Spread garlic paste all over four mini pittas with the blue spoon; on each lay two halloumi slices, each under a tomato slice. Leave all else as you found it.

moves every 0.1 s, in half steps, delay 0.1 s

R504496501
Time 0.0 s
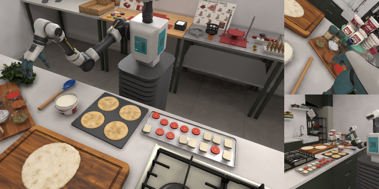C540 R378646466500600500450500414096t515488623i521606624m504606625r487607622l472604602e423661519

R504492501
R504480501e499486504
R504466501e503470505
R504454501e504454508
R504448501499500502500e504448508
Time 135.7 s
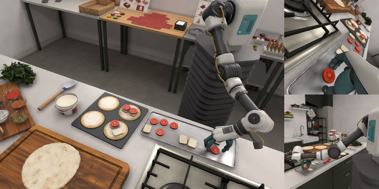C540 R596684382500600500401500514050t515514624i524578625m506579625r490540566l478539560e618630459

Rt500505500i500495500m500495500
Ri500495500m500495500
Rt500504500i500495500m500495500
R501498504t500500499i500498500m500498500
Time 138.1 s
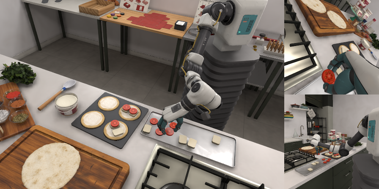C540 R538665392500600500401500483036t515520625i524571626m506571625r490541561l479539556e573638473

R386494524498482501500
R386494524498482501500
R384496525500482500500
R386496523500484500500
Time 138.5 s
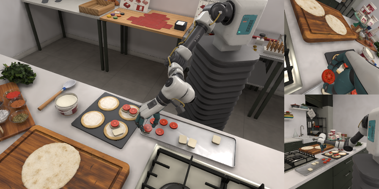C540 R517665395500600500404500473036t515520625i524571626m506571625r490541561l479539556e554632482

R388496522498484501500
R396498522498484501500
R422512518499488502500
R448530513501492502500
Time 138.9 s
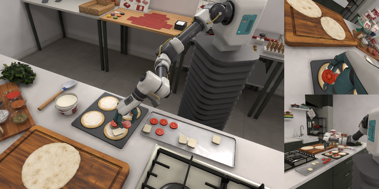C540 R494665399500600500408501462036t515520625i524571626m506571625r490541561l479539556e542622487

R479542506
R494544502t499504499i499498499l500501499
R502542501
R503536503
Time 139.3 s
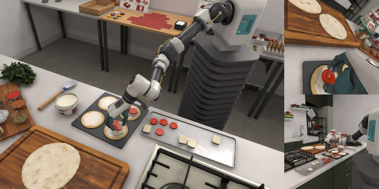C540 R484673401500600501410500457036t515520624i524570626m506571625r490541561l479540556e544623485

R505520503
hold
R503496503498500501500
hold
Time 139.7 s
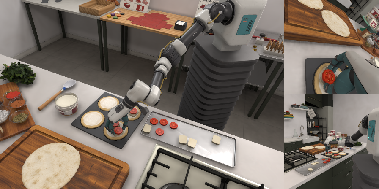C540 R484678401500600501410500457036t514520624i523570625m506571625r490541561l478540555e546624483

hold
hold
R502494501t500502500i500499500m500499500
R502492501t500499500i500500501m500499500
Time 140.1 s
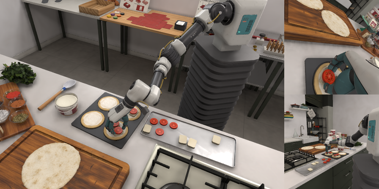C540 R484679401500600500410500457036t514520624i523570625m506571625r490541561l478540555e546625484

Rt500498500i500502500m500502500
R503490503t500496500i500504500m500505500
R507478504500498500500t500492500i500509500m500511500r500500501l500500501
R517464501500496500500t501495500i500508500m500509500r500500502l500499502
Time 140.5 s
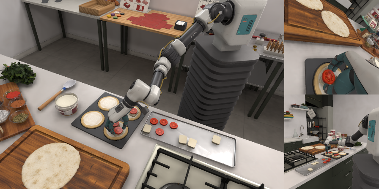C540 R484678401500600500410500457040t514518624i523572625m506572625r490541561l478540555e546624484

R539462499500488500500i500506500m500505500l501499503
R568472497500478500500r500500502l501499503
R594484496500468500500r500500502
R612494493500462500500r500500502l500500502
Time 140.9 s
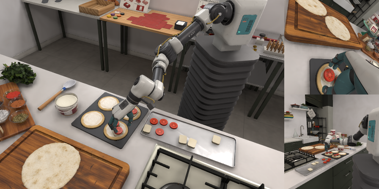C540 R491672400499600500414499450053t515513624i523580625m506581625r490541563l479539558e541623490

R620496490499460498500
R622498490501460498500r500499501
R622498490501460498500
R622498490500460500500
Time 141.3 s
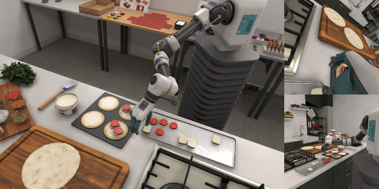C540 R514672399500600500430500429053t515513624i523581625m506581625r490541565l478539560e539625498

R620498490500460500500
R620496490500460500500
R618496489499460498500
R616498490499460498500
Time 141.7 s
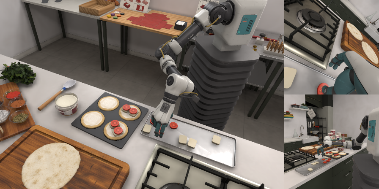C540 R538672397499600500453500412053t515513624i523581625m506581625r490540566l478539560e545633499

R599506490500466500500
R579516492500474500500
R547530497500486500500
R523538500499492498500
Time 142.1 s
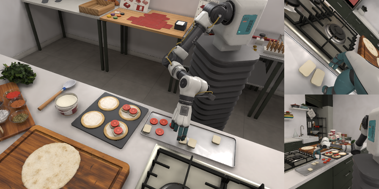C540 R558673395499600500475500403053t515513624i523581625m506581625r490540566l478539560e556642497

R507528502
hold
hold
hold
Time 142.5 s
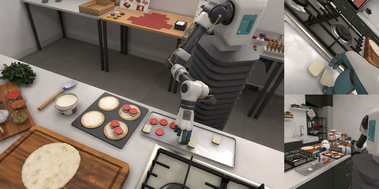C540 R561679395500600500478500402053t515513624i523581625m506581625r490540566l478539560e560645498

hold
hold
hold
R500498500
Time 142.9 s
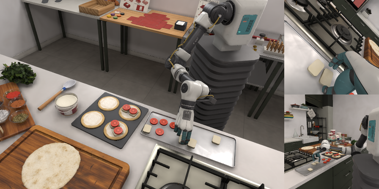C540 R561679395500600500478500402053t515513624i523581625m506581625r490540566l478539560e560645498

hold
hold
hold
R501512502501502502500
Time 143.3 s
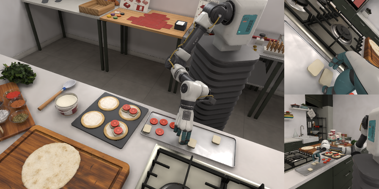C540 R561679395500600500478500402053t515513624i523581625m506581625r490540566l478539560e560645498

R501526502
R502522501
hold
R502498501
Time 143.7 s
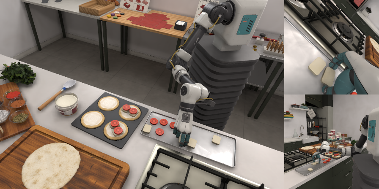C540 R561683395500600500477500403053t515513624i523581625m506581625r490540566l478539560e562646498

hold
hold
hold
Rt500505500i500495500m500495500
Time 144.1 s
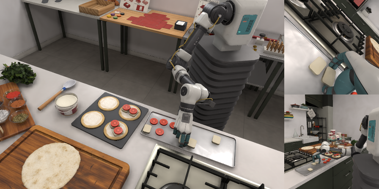C540 R561683395500600500477500403053t515513624i523581625m506581625r490540566l478539560e562646498

hold
Rt500505500i500495500m500495500
Rt500499500i500495500m500495500
Rt500502500i500499500m500499500
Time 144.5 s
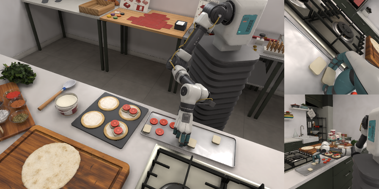C540 R561683395500600500477500403046t515516624i523577626m506577625r490540566l478539560e562646498

Rt500505500i500499500r500501498l500500498
R502494499t500507499i500499499m500499499r500500497
R502478499l501500497
R502460499i500497499m500497499r500500497
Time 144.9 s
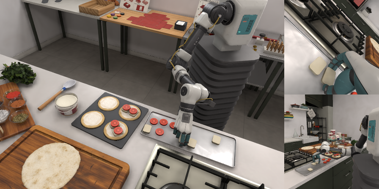C540 R561683395500600500477500403045t515517624i524576626m506576626r490540564l478539558e562646498

R501444502i500497500l501501498
R501436502r500501498
R494434500
R484440496500498500500
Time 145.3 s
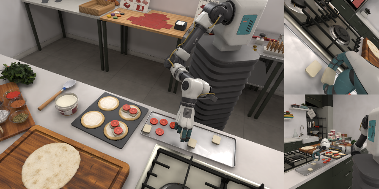C540 R560674395499600500477500403043t515518624i524575625m506575625r490540561l479540556e558643497

R462456490500496500500
R438474487499492498500
R416490483501490498500
R403494480500490500500
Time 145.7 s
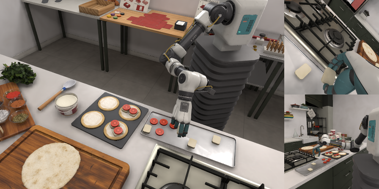C540 R555665393499600500479500402042t515518624i524575625m506575625r490541561l479540556e549635495

R398494477500490500500
R398496477498488501500
R404498478498488501500
R413500481499490502500
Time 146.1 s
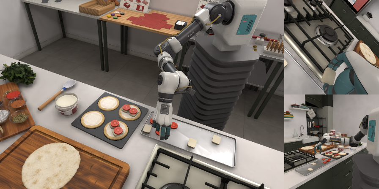C540 R535665389501600501487501401042t515518624i524574625m506575625r490541561l479540556e541624492

R438506487501494502500
R465512493500496500500
R489510499t501503500m500498500l500500499
R498500501
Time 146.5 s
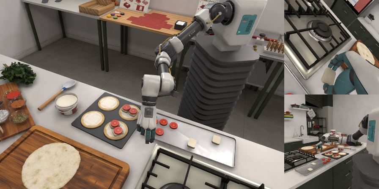C540 R519667385501600500493500400042t515518624i524574625m506575625r490541561l479540556e542621486

hold
hold
hold
hold
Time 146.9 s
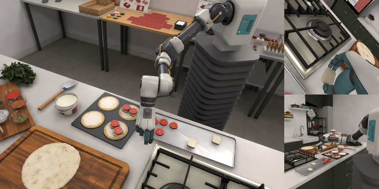C540 R518667384500600500494500400041t516518624i524574625m506574625r490541561l479540555e542621486

hold
R503496503
hold
hold
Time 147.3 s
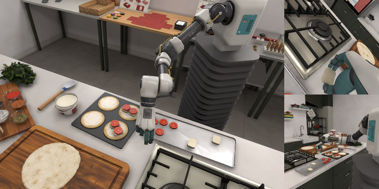C540 R518668384500600500494500400041t516518624i524574625m506574625r490541561l479540555e542622486

hold
R503496503 B500500496
B499498485
B498496468
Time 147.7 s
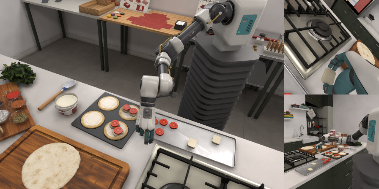C540 R518668385500600500493500400041t516518624i524574625m506574625r490541561l479540555e542622486

B497495452
B496494440
B495493431
B494492427
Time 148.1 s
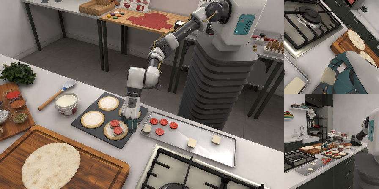C540 R498668403500600500481500402041t516518624i524574625m506574625r490541561l479540555e535621500

B494492428
B495493433
B496494442
B497495456
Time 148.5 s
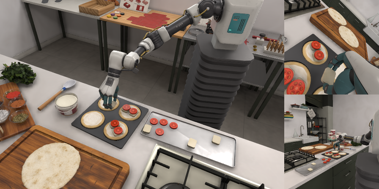C540 R471668438500600500461500408041t516518624i524574625m506574625r490541561l479540555e527621525

R504496499501500502500 B498497471
hold
R503496497
hold
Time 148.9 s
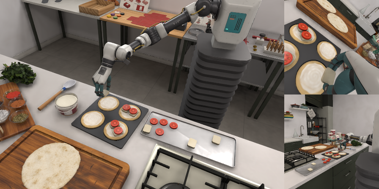C540 R462668455500600500453500412041t516518624i524574625m506574625r490541561l479540555e525622537

hold
hold
hold
hold
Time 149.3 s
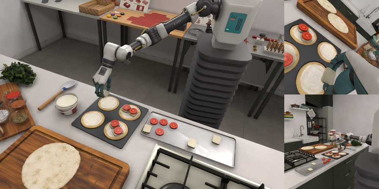C540 R462667454500600500453500412041t516518624i524574625m506574625r490541561l479540555e525622537

hold
R504498502
R502506506
R499514511
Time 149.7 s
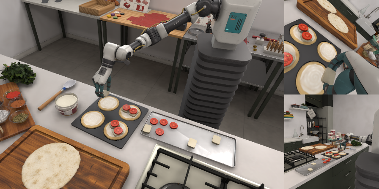C540 R462668454500600500453500412041t516518624i524574625m506574625r490541561l479540555e525622537

R498526510
R500532506
R504538502
R504534502
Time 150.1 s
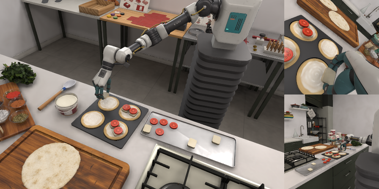C540 R461673456500600500453500412041t516518624i524574625m506574625r490541561l479540555e526623536

R503530500
R503524500
R503512500t499504500i500498500
hold
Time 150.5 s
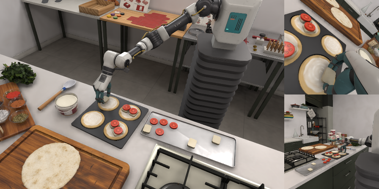C540 R461679456500600500453500412041t516518624i524574625m506574625r490541561l479540555e529626534

hold
hold
Rt500503500
R504494502500502500500t500501500i500499500m500499500
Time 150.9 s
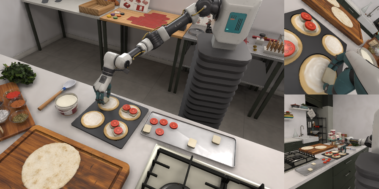C540 R461681456500600500453500412041t515519624i524574625m507574625r490541561l479540555e529626534

Rt500499500i500501500m500501500
R504490502t500497500i500504500m500504500
R504476502t500495500i500506500m500506500
R507460499500498500500t500495500i500506500r500500502l500500502
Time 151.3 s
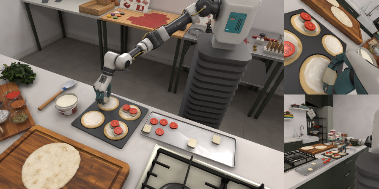C540 R461680456500600500453500412044t514517624i524575625m507576625r490541561l479540555e529626534

R522454492500492500500r500499503l500499503
R542458485500486500500i500501500l500498503
R570474472500478500500t501500500r500500502l500499503
R593486461500472500500r500500502
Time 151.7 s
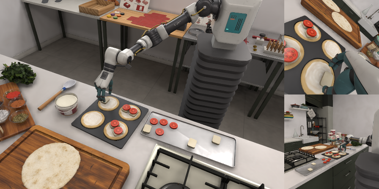C540 R465673454500600500457500410053t514513624i524581625m507581625r490540563l479539557e527624538

R606496455500466500500
R609496455500466500500r500500502
R607498457499466498500
R606498455499466498500
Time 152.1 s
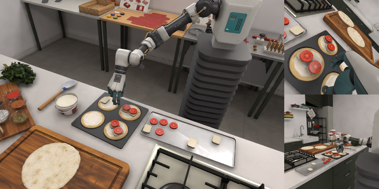C540 R485672446499600500477500403053t515513624i524581626m507581625r490540565l478539559e530629538

R608496454500464500500
R608496454500464500500
R606496455500466500500
R606498455500466500500
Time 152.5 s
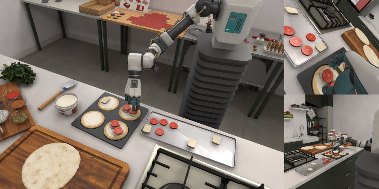C540 R506672437499600500502500400053t515513624i524581626m507581625r490540566l478539559e538636532

R606496455500466500500
R608496454500466497500
R609496455502466499500
R609498455500464500500
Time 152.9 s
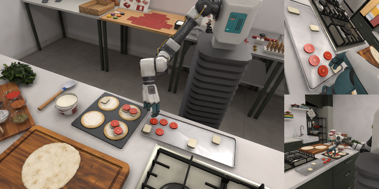C540 R525672429499600500523500403053t515513624i524581626m507581625r490540566l478539559e550643521

R607496457500464500500
R607496457500466500500
R607496457500466500500
R607498457500466500500
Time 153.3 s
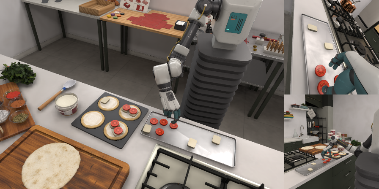C540 R546672419500600500546500411053t515513624i524581626m507581625r490540566l478539559e565646508

R606496455500466500500
R609496455499466498500
R607496457499466498500
R607496457500466500500
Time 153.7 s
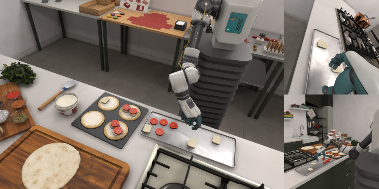C540 R570672409500600500568500427053t515513624i524581626m507581625r490540566l478539559e580643495

R607494457500466500500
R603496458500466500500
R590506464498472501500
R566518473498478501500
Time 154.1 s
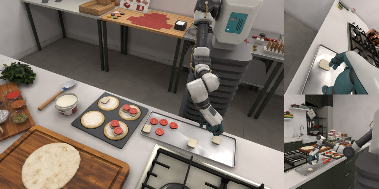C540 R589672401500600500582500443053t515513624i524581626m507581625r490540566l478539559e593635484

R541530486
R519534494499494498500
R506524500
R501508502
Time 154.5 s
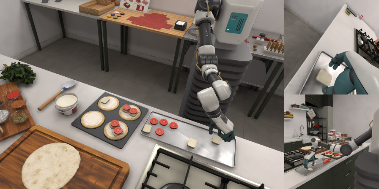C540 R601678396500600500589500455053t515513624i524581626m507581625r490540566l478539559e597631480

hold
hold
R504498502t500505500i500495500m500495500
R504502502
